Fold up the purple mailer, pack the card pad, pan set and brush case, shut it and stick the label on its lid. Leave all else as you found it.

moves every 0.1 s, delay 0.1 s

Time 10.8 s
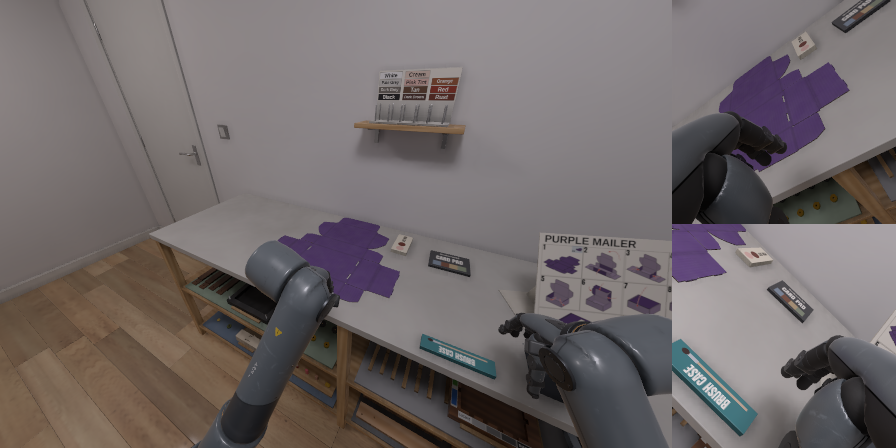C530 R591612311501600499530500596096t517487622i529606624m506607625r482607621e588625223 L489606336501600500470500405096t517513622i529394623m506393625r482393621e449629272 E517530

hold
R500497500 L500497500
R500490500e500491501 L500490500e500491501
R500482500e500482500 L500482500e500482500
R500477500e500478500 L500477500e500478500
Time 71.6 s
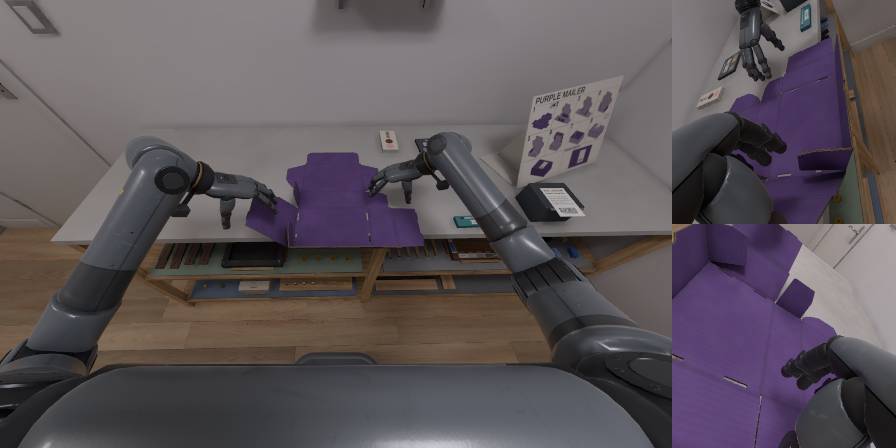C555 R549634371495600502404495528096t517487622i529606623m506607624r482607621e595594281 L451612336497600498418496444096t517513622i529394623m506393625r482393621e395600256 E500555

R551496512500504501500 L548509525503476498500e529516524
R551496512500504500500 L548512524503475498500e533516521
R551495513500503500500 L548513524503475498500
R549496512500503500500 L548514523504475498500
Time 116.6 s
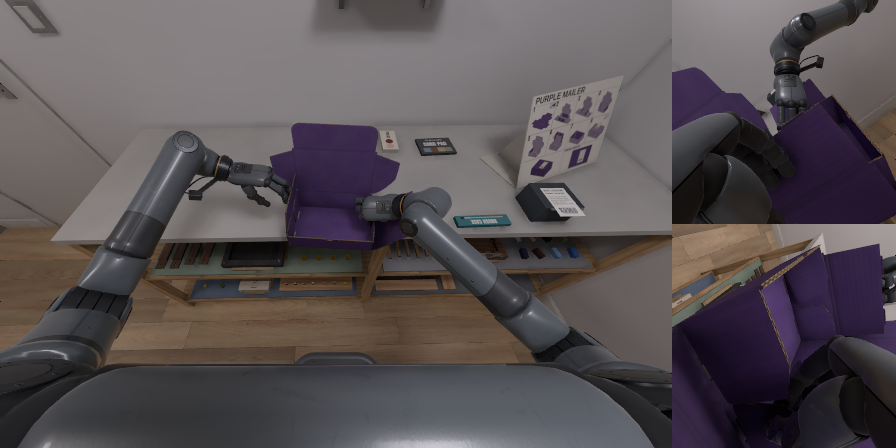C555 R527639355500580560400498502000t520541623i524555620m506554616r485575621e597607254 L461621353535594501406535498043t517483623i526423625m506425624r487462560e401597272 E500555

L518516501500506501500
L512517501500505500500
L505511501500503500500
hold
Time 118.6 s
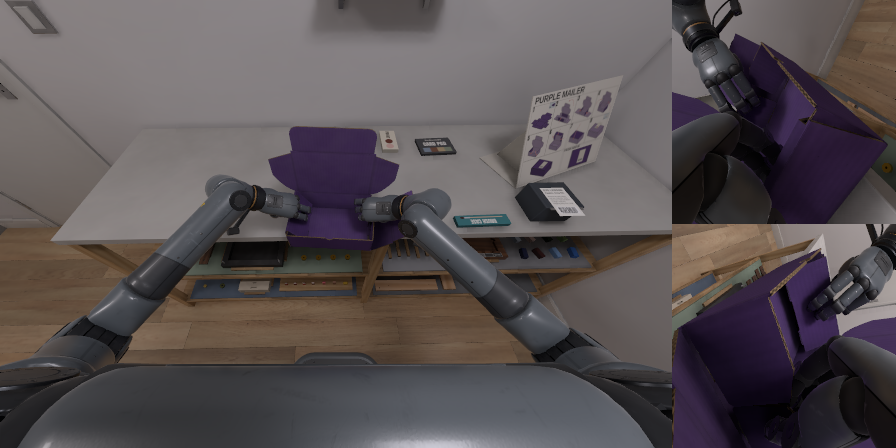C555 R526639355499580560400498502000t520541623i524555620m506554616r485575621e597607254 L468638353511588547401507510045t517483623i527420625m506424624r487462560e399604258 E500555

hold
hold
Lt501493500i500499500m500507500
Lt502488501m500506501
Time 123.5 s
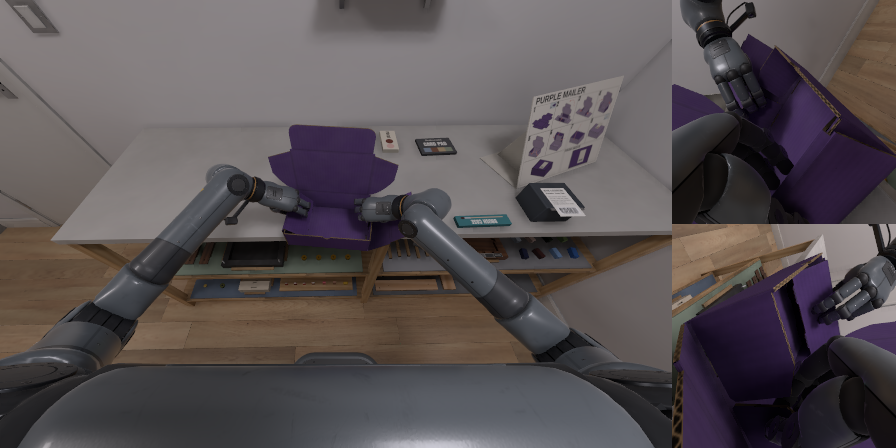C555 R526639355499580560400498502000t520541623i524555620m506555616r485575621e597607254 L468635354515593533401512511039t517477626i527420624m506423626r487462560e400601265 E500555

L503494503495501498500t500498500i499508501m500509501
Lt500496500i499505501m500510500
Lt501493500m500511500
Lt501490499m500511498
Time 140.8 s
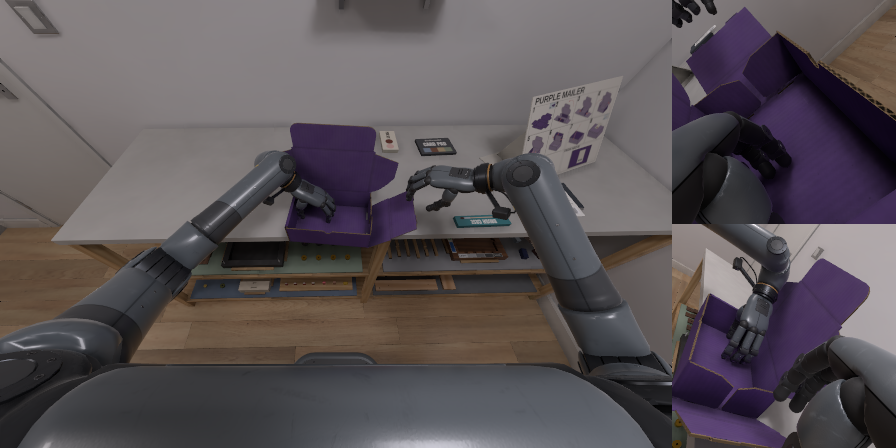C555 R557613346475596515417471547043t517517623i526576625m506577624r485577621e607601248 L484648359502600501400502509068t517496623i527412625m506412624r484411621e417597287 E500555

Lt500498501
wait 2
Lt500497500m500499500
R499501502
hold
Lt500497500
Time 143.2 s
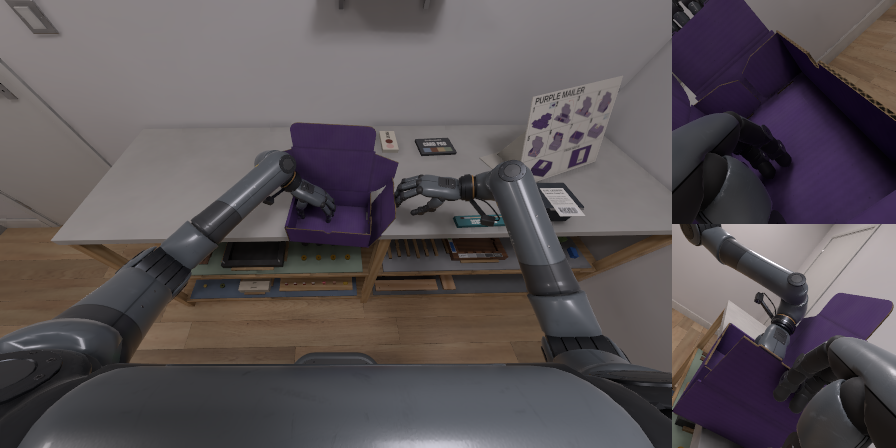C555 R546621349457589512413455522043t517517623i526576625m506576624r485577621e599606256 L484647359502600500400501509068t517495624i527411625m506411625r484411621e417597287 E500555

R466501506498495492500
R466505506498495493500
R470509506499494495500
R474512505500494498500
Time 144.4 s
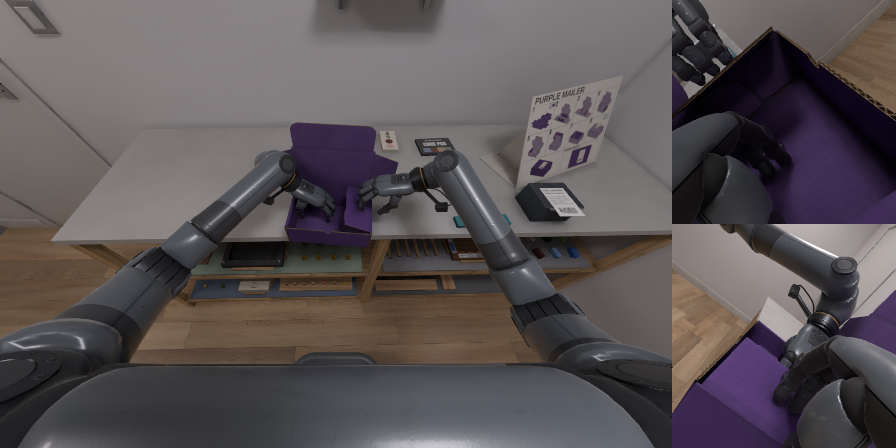C555 R526630353469595505405469508044t517517623i526577624m506577624r485577621e592604270 L484647359502600501400501509068t517495624i527411625m506411625r484411621e417597287 E500555

R500520508504501485500i500501501 Lm500501500
R500521506503501486500i500499500
R499521504502501488500 Lt500496500
R499522503500501489500
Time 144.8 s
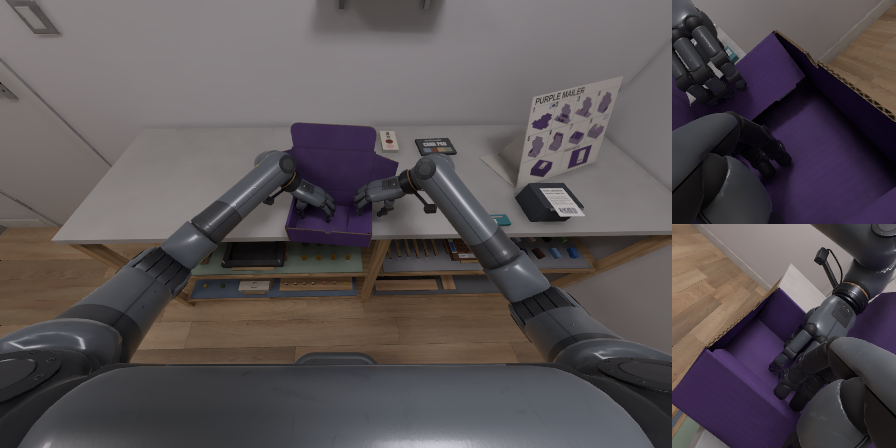C555 R526637355488599510401487508044t517517623i526578625m506577624r485577621e592603272 L484647359502600501400501509067t516495624i527411625m506411625r484411621e418597287 E500555

R500522503499501490500i500498500m500498501
R500521502499501491500i500497500
R500517502499501493500
R500514501499501494500
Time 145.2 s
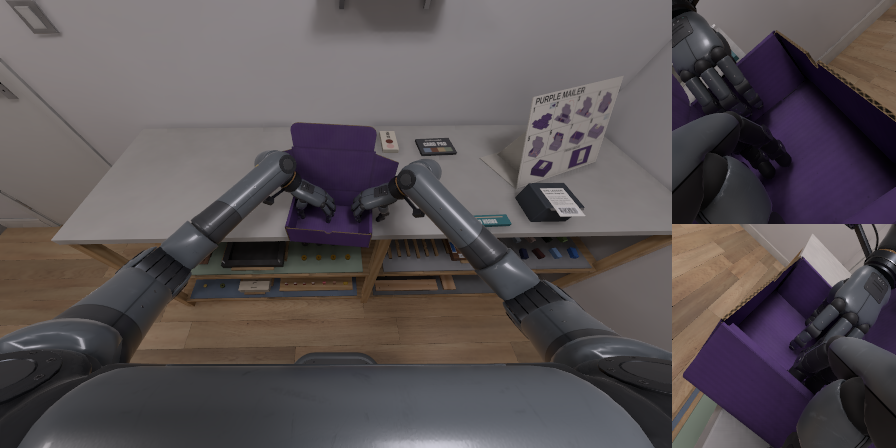C555 R526645355500600509400499509044t517517623i526577625m506577625r485577621e590603273 L484647359502600500400502509067t517495623i527411625m506411624r484411621e418597287 E500555

R500510501
Ri500497500m500498499
Lm500502500
Lt500497500
Rt500503500i500499500r500497500 Lt500494500i500503500m500503500r500502500
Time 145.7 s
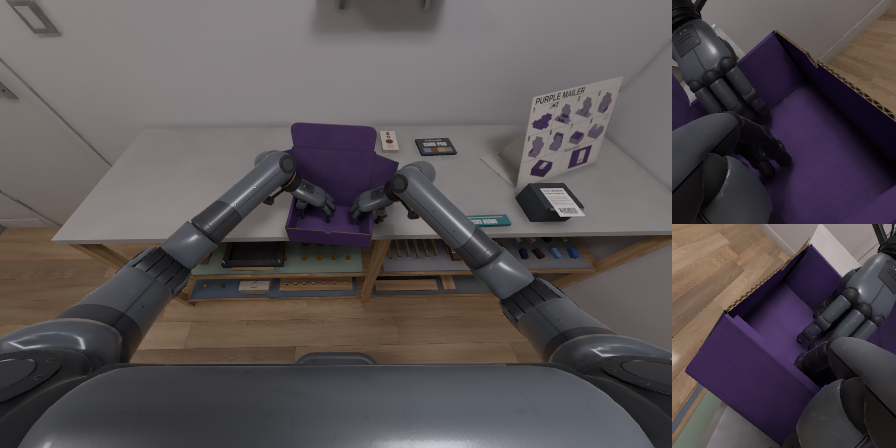C555 R526647355504600509401503510044t517517623i526578625m506578625r485577621e589603274 L484648359502600500400502509067t517495623i527411625m506411624r484411621e418597287 E500555

Rt500505500m500499500r500495500 Lt500490500i499508500m500508500r501508500
Ri500499500r500495500 Lt500487500i499512500m500512500r501512500
Rt500504500i500499500r500500499 Lt500487500i499512500m500512500r501512500
Rt500504500r500501500 Lt500488500i499512500m500512500r501512500
Lt501489500i500505500m500505500r500505500
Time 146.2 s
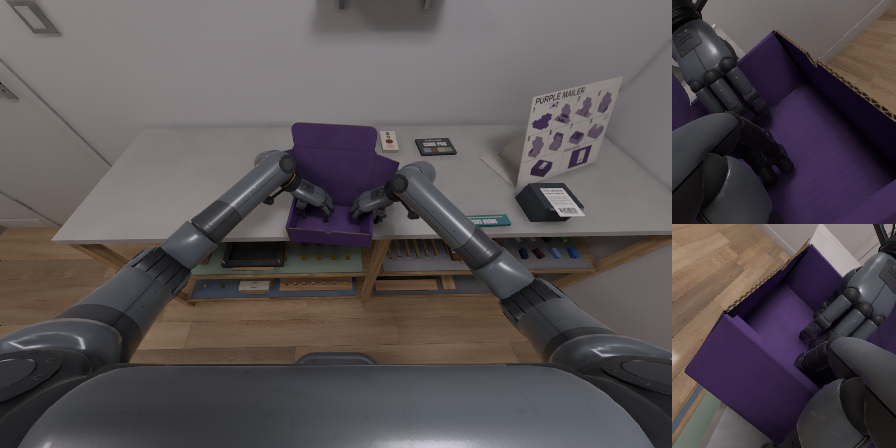C555 R526647355504600509401503510039t517522623i526577625m506577625r485575621e589603274 L484647359502600500400501509048t516487623i526423625m506423624r485424621e418597287 E500555

Rt500503500 Lt501489500i499505500m500505500r500505500
Rt500503500 Lt501495500i500504500m500502500
Rt500503500 Lt502482496i499513497m500507498
Rt500503500 Lt503469490i498520494m500511497
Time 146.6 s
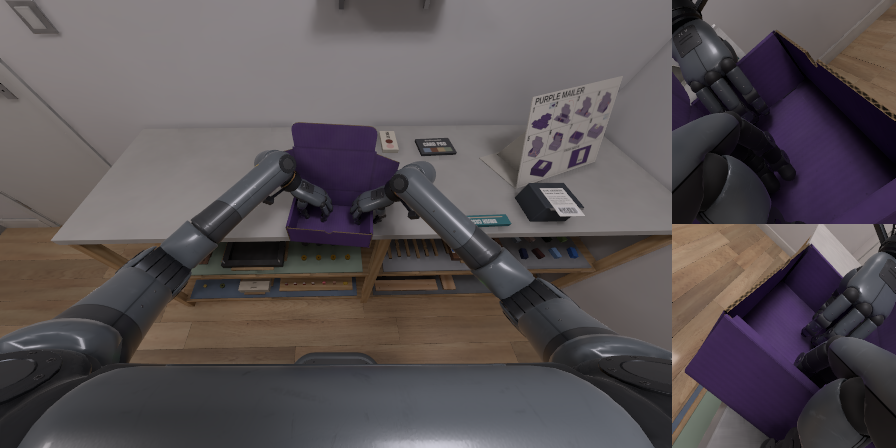C555 R526647355504600509401503510036t517525624i526578625m506577625r485576621e589603274 L484647359502600500400501509035t517480623i526429625m506429624r485429621e418597287 E500555

Rt500503500 Lt503469490i499519494m500511497
Lt502481494i499508498m500505499
Rt500502500 Lt498519506i501486504m500493503
Rt500502500 Lt499521507i501486504m500489504
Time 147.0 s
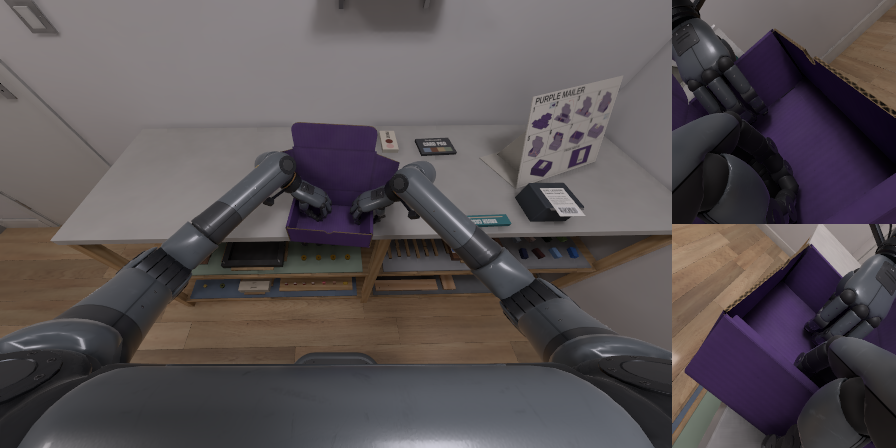C555 R526647355504600508401503510032t517529623i526578625m506577625r485576621e589603274 L484648358502600500400502509000t518455617i524445621m506439621r485430621e418597286 E500555

Rt500502500 Lt499519506i501485504m500488504
Rt500503500 Lt499514504i501488503m500490503
Lt499512503i501491502
R500501501t500503500 L500501501500500500500t499512502
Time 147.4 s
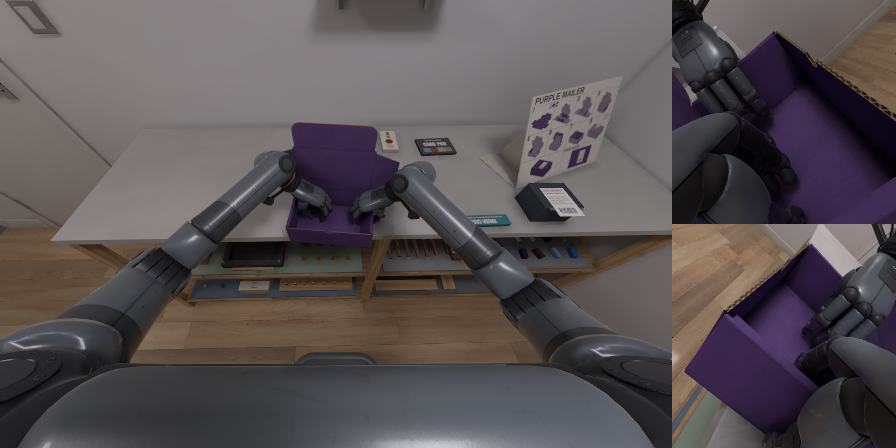C555 R526647355504600508401503510030t517531624i526578625m506577625r485576621e589603274 L484648359503600500400503509022t518469622i525432624m506430625r485430621e418597287 E500555

Rt500500499r500499500 Lt499512502
Rt500502499i500497500m500498499 Lt499510501i500502500m500501500
Li500504499m500504499
Li500504499m500505499
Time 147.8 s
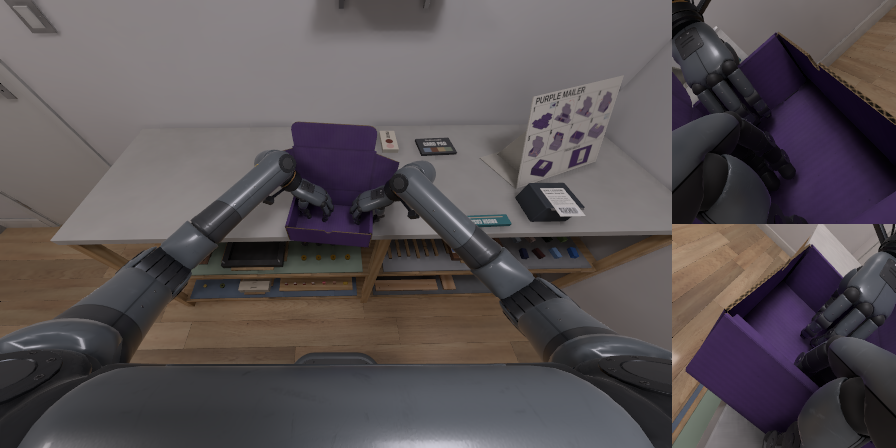C555 R526647355504600508401503510030t517531623i526578625m506577625r485576621e589603274 L484647359503600501400503509035t516478624i526427626m506426626r485430621e418597286 E500555

Rt501511497i499492499m500495499r500497499 L498504500t500505500i500503499m500504499
R502502500t503524491i499484497m500491498r500495499 L497508499499500501500t500503500
R502503500t504533485i498478495m500488497r500494499 L496510498
L496510498t501502500
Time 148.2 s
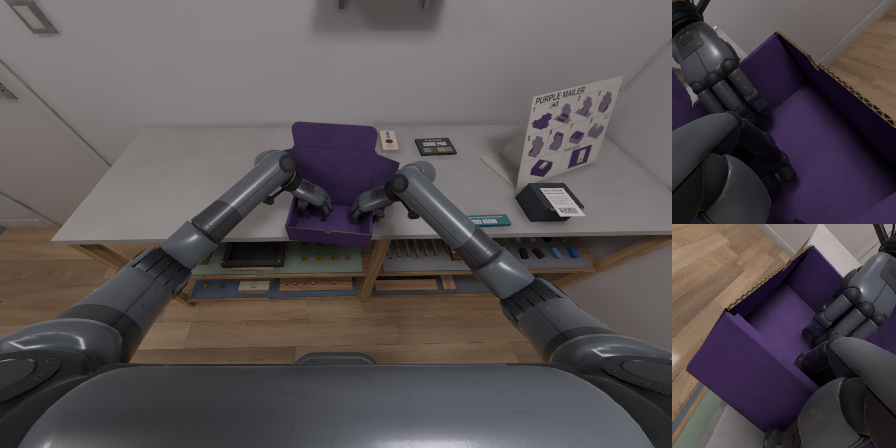C555 R526647355504600508401503510024t517535622i526576624m506575624r485574621e589603274 L484647359502600501400502509032t515479624i526431625m506430625r485430621e418597287 E500555

Rm500489497r500495499
Rt505529486i499482496r500495499 Lt503502501
Rm500493498 L497505499t503501501
Rt505528486i499485496m500494499r500497500 L497492498t503500501
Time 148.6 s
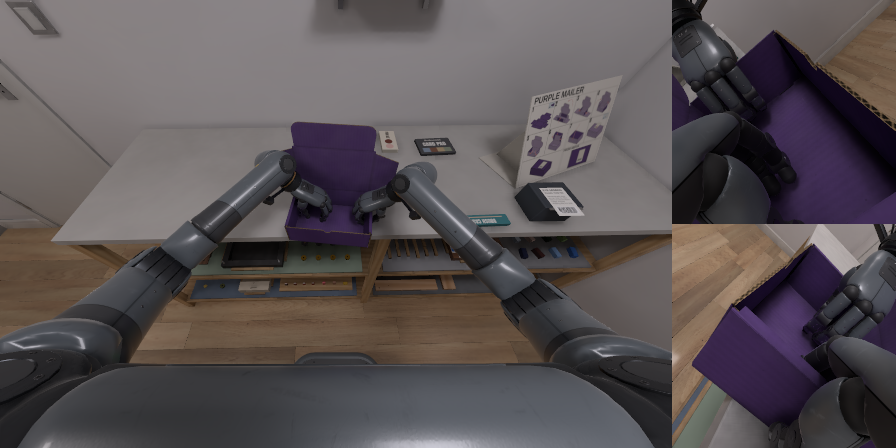C555 R527648355504600508401503510011t516540621i525568623m506568623r485568620e589603274 L483647359501600501400501510031t515479623i526431624m506431625r485430621e417597287 E500555

Ri499486496m500494499r500497500 L498478498t503499501
Rt504523489i499486496m500493499r500497500 L500467500t501497500
L501464499t499497499
Rt505523488i499485495m500492498r500496499 L501465499
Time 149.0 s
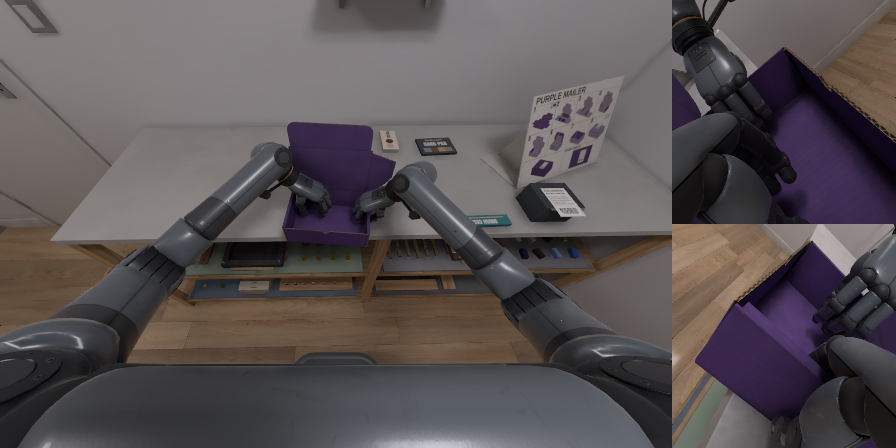C555 R527648355504600508401503510004t517545620i525566623m506566623r486567620e590603274 L483639358502600500400502509031t518478624i526431624m506431625r485430621e416596286 E500555

R500501500t505524488i499484495 L496469500501500500500
L482478504507500500500
R500501500 L468488508512500500500
L460493510515500499500
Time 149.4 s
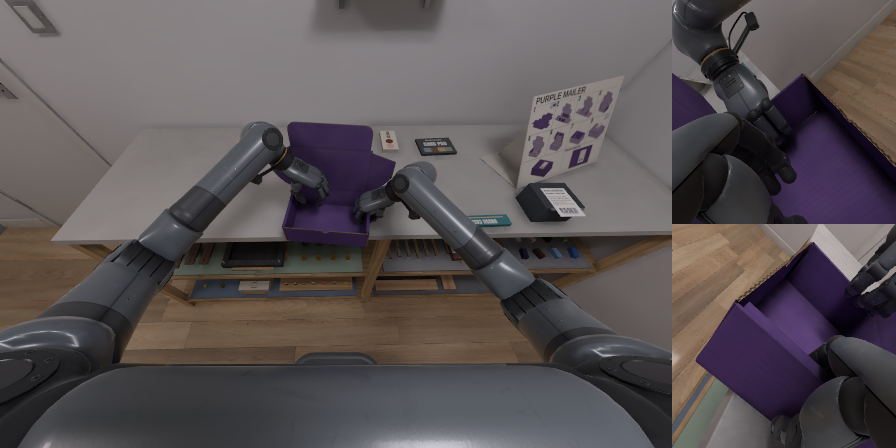C555 R527648355504600508401503510004t517546621i525565623m506566623r486566620e589603274 L480626358501600505400501509029t517476623i526431624m506431625r485430621e411593287 E500555

L462496509515500499500
L478499505509500500500
L494500502
Ri499483494m500491497r500495499
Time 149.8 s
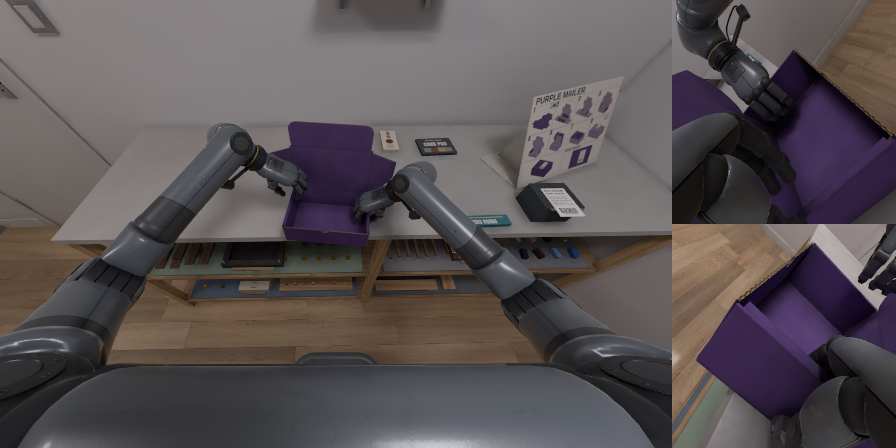C555 R527647355504600508401503510004t517546621i525566623m506566623r486566620e590603274 L466624363503597524400500509029t517476623i526431624m506431625r485430621e403593279 E500555

hold
hold
hold
Rt504522489i499485496m500492498 L499511503500501500500t500497500i500503500m500504500r500505500
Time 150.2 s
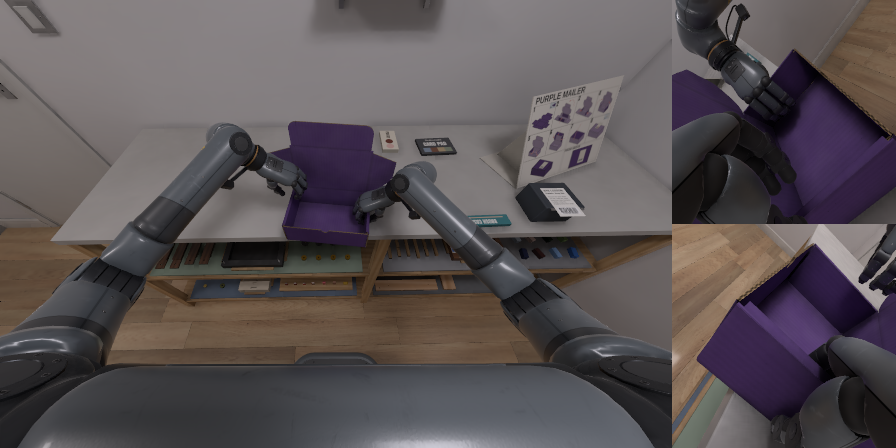C555 R527647355504600508401503510004t517546621i525565623m506566623r486565620e589603274 L466624363502597524400500509029t517476623i526431624m506431625r485430621e402593279 E500555

Rt503515493i499489497m500495499 L498522506t500496500i500504500m500505500r501506500
Rt502511495i500492498m500496499r500497499 L498530505500501500500m500505500
Rt502508497i500494498m500497499 L499534502t500496500i500504500m500505500r501506500
Rt501506498i500495499r500498499 L500535500i500504500m500505500r501506500
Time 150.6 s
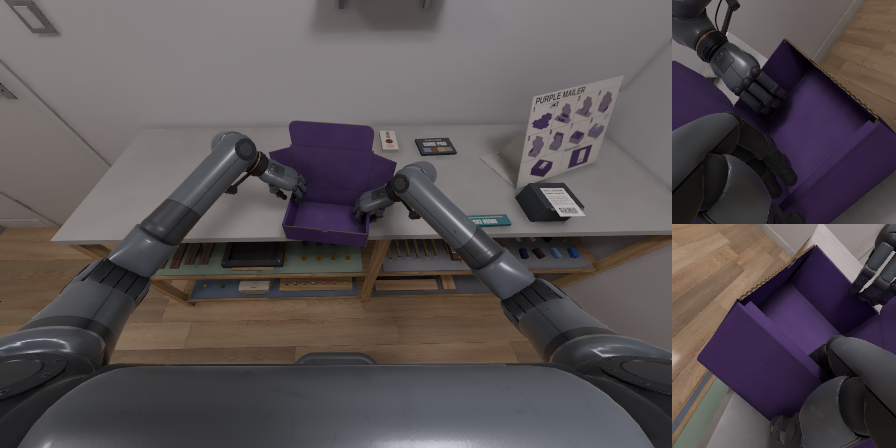C555 R527647355504600508401503510004t517545621i525565624m506565624r486565620e589603274 L465632364503597524401500511022t517473623i525434624m506435625r486435621e404594279 E500555

Rt501505498i500496499m500498499 L500533499t500497500i500504500m500505500r501506500
Rt501504499m500499500 L500521499t500497500i500504500m500506499r500501499
Rt501503499i500496499r500499500 Lt500496500i500504500m500500499r500500499
Ri500497499 L499500501t500496500i500504500
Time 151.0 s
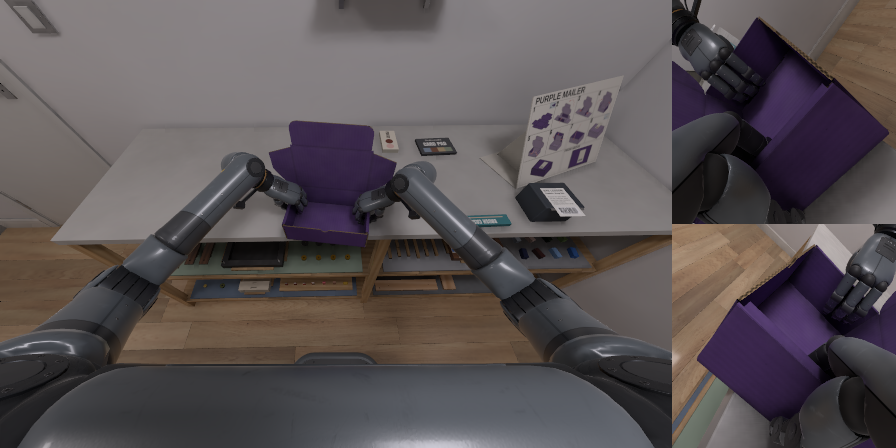C555 R527647355504600508401503510005t517544622i525566624m506566624r486565620e589603274 L466645364503597524401500511014t517470623i525439624m506440625r486440622e406598277 E500555

Lt500496500i500505500
Lt500496500i500499500
Rt500503499i500497500 Lt500496500i500500499
Ri500497500 Lt500496500i500499499m500499500
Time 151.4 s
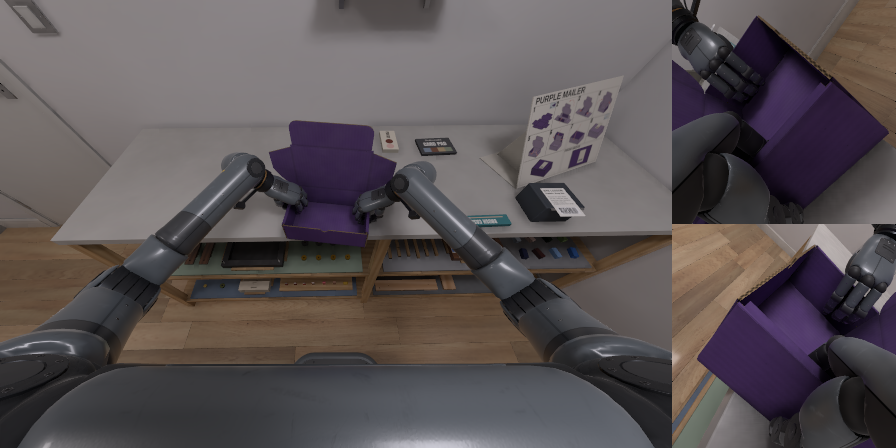C555 R527647355504600508401503510006t517544622i525566624m506566624r486565620e589603274 L466645364503597524401500511009t517465623i525441625m506439624r486439621e406598277 E500555

Ri500497500 Lt500496500
R500502500500499500500 L500500500t500499499i500502499m500501500
R500502504500496500500 L499501496500497500500t501496498i500505499
R500502507500493500500i500498499 L499501493500493500500t501492497i499507498m500503499r500502499
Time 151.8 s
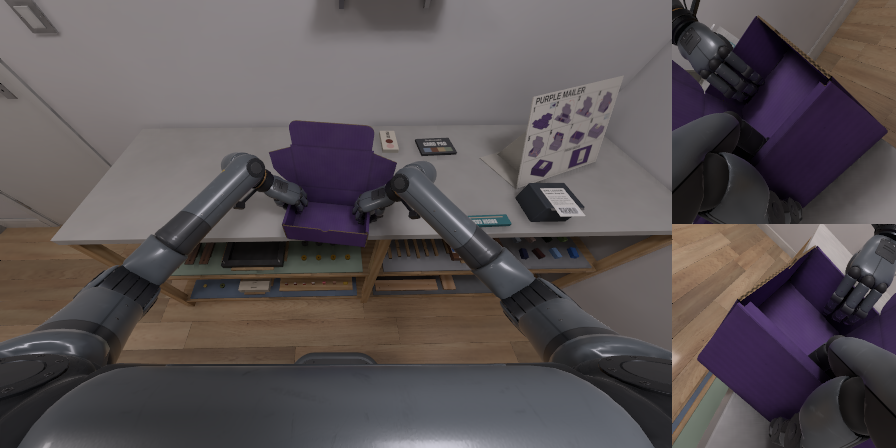C555 R527647355504600508400503508006t517543622i525565624m506566624r486565620e589603274 L465645364503597524401500510007t517463623i525439624m506438624r486438621e406598277 E500555

R500502510500492499500 L498500492500491500500
R500502510500492499500 L498500492500492500500
Rm500499500 L499500495500495500500
R500501503i500497500
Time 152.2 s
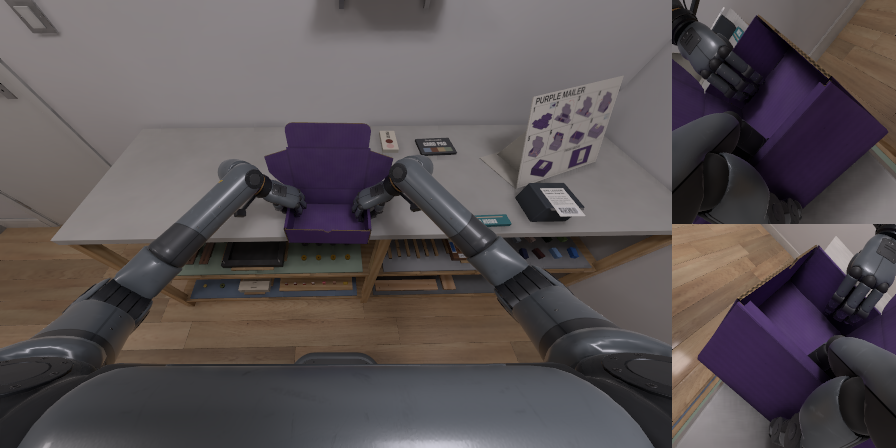C555 R527647359504600508400504497006t517543622i525566624m506566624r486565620e587600280 L465645360500597524400500498005t517462623i525441624m506439624r486439621e404600271 E500555

Ri500497500
Ri500497500
B501500500
B509500500
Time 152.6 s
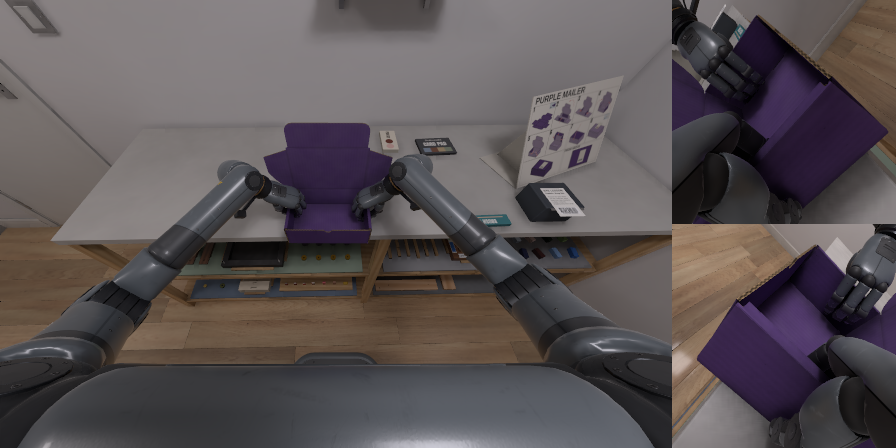C555 R526647359504600508400504497006t517543622i525566624m506566624r486565620e587600280 L465645360500597524400500498006t517462623i525441624m506439624r486439621e403600271 E500555

Ri500497499 B522500500
Ri500497499 L500502503 B537500500
Ri500497499 B548500500
Ri500497499 B554500500
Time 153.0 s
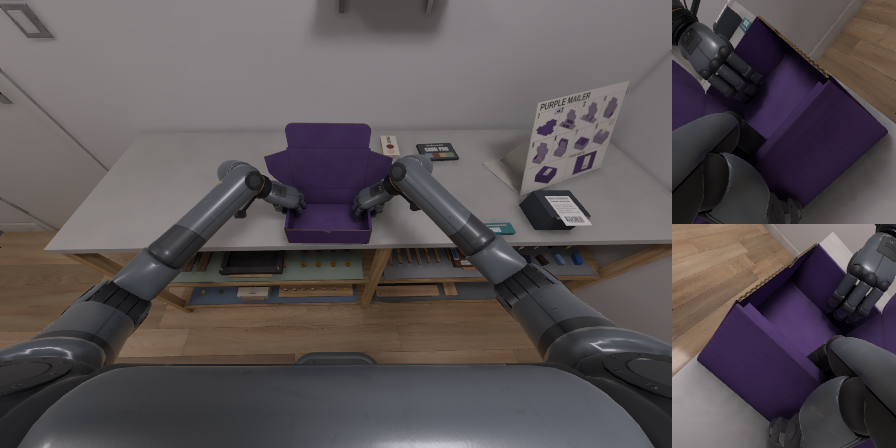C555 R526647359504600509400504497006t517543622i525566624m506566624r486565620e587601280 L465645361500597524400500498006t517462623i525441624m506439624r486439621e403600272 E500555

Ri500497500 B552500500
Ri500497500 B545500500
Ri501498500 B534500500
Ri501498500 B519500500
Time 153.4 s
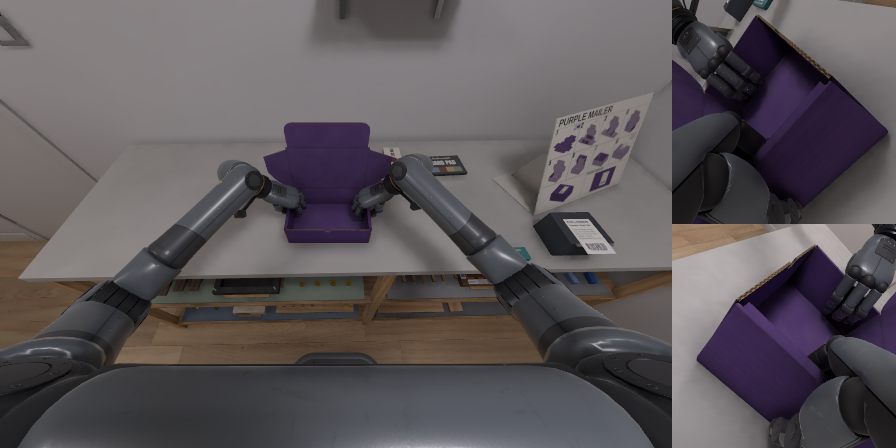C555 R526647359503600508400504497006t517543622i525565624m506566624r486565620e587600279 L465645360500597524400500498005t517462623i525441624m506439624r486439620e403600271 E500555

R501502498501500500500
Ri501498500
Ri501498499
hold
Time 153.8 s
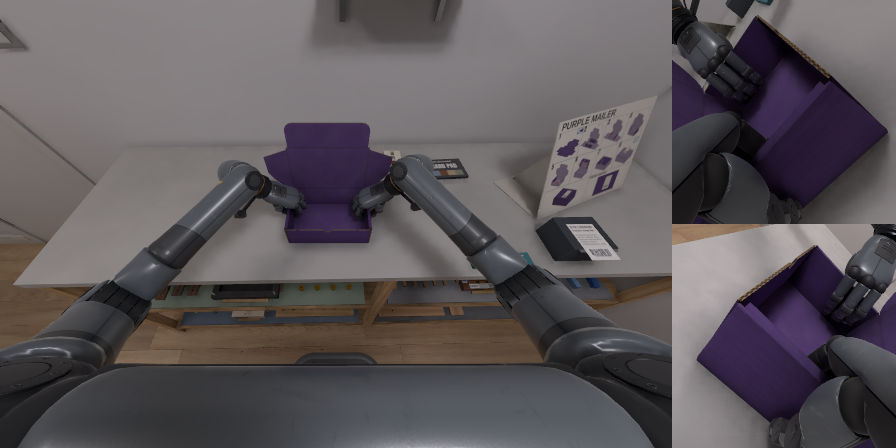C555 R526647359503600509400503497006t517543622i525566624m506566624r486565620e587601280 L465645361500597524400500498005t517462623i525441624m506439624r486439620e403600272 E500555

hold
hold
hold
R500500499507501501500i500497500 L500499499504501500500
